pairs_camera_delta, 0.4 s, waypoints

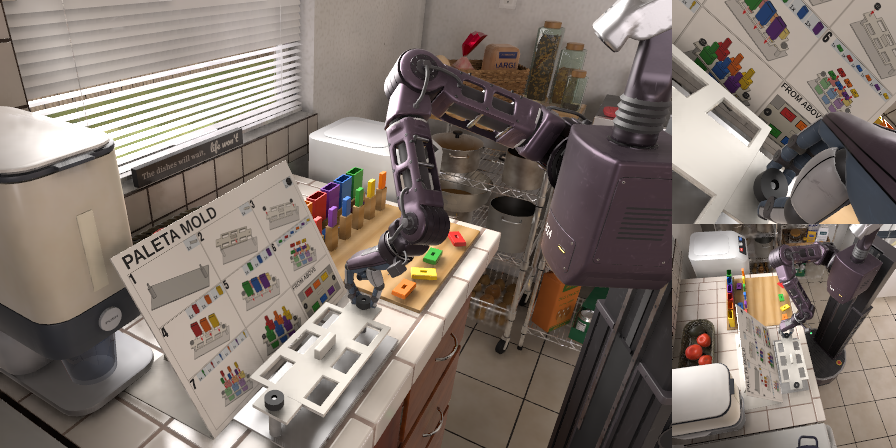R 45 135 933, -4 88 47, -85 -27 44, 19, tips 11 15 104, 20 48 106, 4 45 105, -8 36 47, -18 35 43. Base. Camera 643, 3 -88 -48

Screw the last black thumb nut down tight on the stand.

position x=-1 y=+1 z=-2 rotation rx=-0.1 ry=+0.1 rz=+0.0 grip=+19 thumb thumb_x=+1 thumb_y=-9 thumb_z=-1 index index_x=-1 index_y=+15 index_z=-1 middle middle_x=+0 middle_y=+16 middle_z=+0 ring ring_x=+0 ring_y=-1 ring_z=+1 little little_x=+0 little_y=+0 little_z=+1 | base forward=+0 left=+0 turn_left=+0.0
